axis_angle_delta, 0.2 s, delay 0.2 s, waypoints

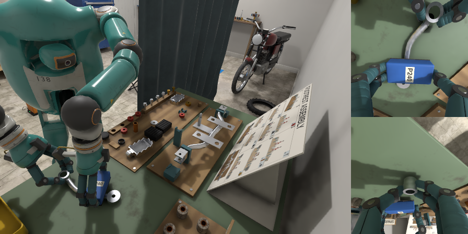R 533 -17 867, 22 47 -85, -90 44 1, 18, tips 0 -18 144, 12 19 146, -12 16 146. L 612 67 879, 1 -1 -100, -90 44 -1, 83, tips 0 51 145, 12 -49 146, -12 -49 146. Base. Camera 972 77 1346, -71 41 -57, 44 89 9

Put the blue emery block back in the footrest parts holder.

right position: 0.0 0.0 0.1; rotation: 0.00 0.15 -0.99 0.2; gripper: 0.3; thumb: 0.0 2.7 -1.4; index: 0.0 -2.3 -1.0; middle: 0.0 -2.0 -0.9
left position: 0.3 0.5 -0.4; rotation: 0.89 -0.37 0.26 0.5; gripper: 6.9; thumb: 0.0 -4.4 -1.0; index: 0.0 3.6 -0.6; middle: 0.0 3.6 -0.6
base: 0.0 0.0 0.0
